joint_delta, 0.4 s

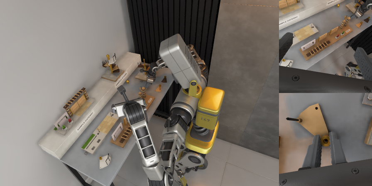R joints 78 63 -96 103 -107 55 22, 489 -281 21, 33 14 -93, 39 -92 0, 16. L joints 55 102 12 108 -39 92 -6, 250 313 510, 59 -56 -58, -72 -70 -6, 110. Torso joints 423. Base. Camera -150 780 1153, 41 -59 -70, -88 -46 -12

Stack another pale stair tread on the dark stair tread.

R559525544514556585489484 B500500500
